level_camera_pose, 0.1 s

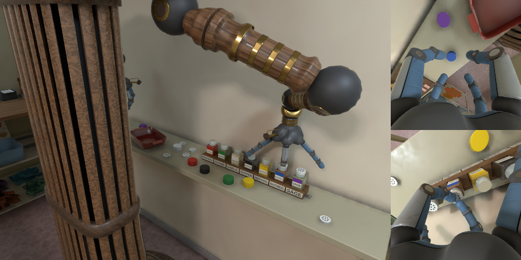R 373 558 977, 0 100 1, 33 -1 94, 6, tips 0 -12 163, 146 0 158, 0 13 164, -145 0 158. L -443 495 1569, 0 100 0, 77 0 -64, 75, tips 0 47 179, 47 0 179, 0 -47 179, -47 0 179. Base. Camera 1531, 0 39 92, 100 -1 0
R593639494500600501533499594006t500500500i500500500m500500500r500500500 L389624642500600500577500436075t500500500i500500500m500500500r500500500 B500500500

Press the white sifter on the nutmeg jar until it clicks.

R593641494500600501533499594000t500505500m500494500
